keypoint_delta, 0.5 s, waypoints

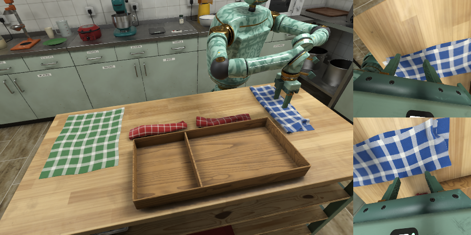R 457 520 721, 1 100 1, 10 0 -100, 65. L 565 526 888, -1 100 1, -40 1 -92, 61. Base. Camera 606, -4 63 77, 100 6 0

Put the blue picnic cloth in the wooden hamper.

R476514569499500501498500501 L486509416539501488460500510 B500500500
